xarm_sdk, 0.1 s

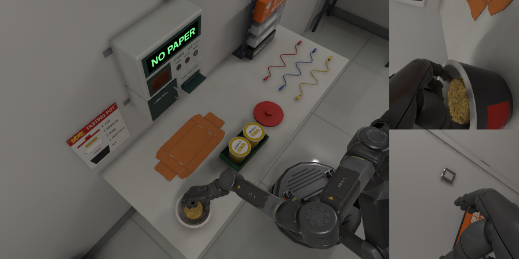R 506 -93 624, 69 72 2, 71 -68 -18, 96, tips 15 -12 123, 21 106 124, 4 106 125, -13 107 122, -28 104 102. L 155 782 71, -39 42 -82, -73 -68 0, 51, tips 16 -2 124, 15 -91 125, 6 -44 64, -10 -42 58, -22 -41 53. Base. Camera -75 881 1124, 46 -21 -87, -42 -91 0
right.set_servo_cartesian([506.1, -92.9, 624.3, -85.2, -79.5, -48.4])
right.set_gripper_position(850)
right.move_thumb(14.9, -12.0, 123.1)
right.move_index(21.1, 105.6, 124.2)
right.move_middle(3.9, 106.3, 125.3)
right.move_ring(-12.5, 106.7, 121.6)
right.move_little(-28.2, 104.4, 102.2)
left.set_servo_cartesian([154.7, 781.9, 70.8, -179.9, 34.9, -46.9])
left.set_gripper_position(449)
left.move_thumb(15.6, -2.0, 124.0)
left.move_index(15.2, -91.1, 125.1)
left.move_middle(6.4, -44.4, 64.0)
left.move_ring(-10.2, -42.2, 57.6)
left.move_little(-21.7, -40.9, 52.5)
base.move(0.0, 0.0, 0.0)

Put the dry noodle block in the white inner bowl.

right.set_servo_cartesian([505.9, -92.8, 624.4, -85.3, -79.4, -48.3])
left.set_servo_cartesian([154.7, 781.8, 71.1, -179.9, 34.9, -46.9])
left.set_gripper_position(498)
left.move_thumb(15.6, 1.6, 124.0)
left.move_index(15.2, -94.5, 125.1)
left.move_middle(6.4, -44.4, 66.0)
left.move_ring(-10.2, -41.2, 59.6)
left.move_little(-21.7, -39.9, 53.5)
